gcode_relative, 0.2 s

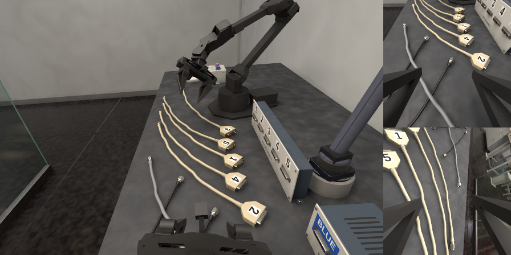R 265 -338 143, 46 62 -63, 78 5 62, 66. L 332 109 104, -22 -77 -60, -95 30 -4, 66. Camera 372 306 414, -13 -84 -52, -98 20 -8

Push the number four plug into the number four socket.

T1 G91 G1 X-3.7 Y27.0 Z-4.0 A-9.1 B-7.0 C17.6 S66.0
T2 G91 G1 X2.9 Y2.4 Z0.1 A0.0 B0.1 C0.5 S66.0
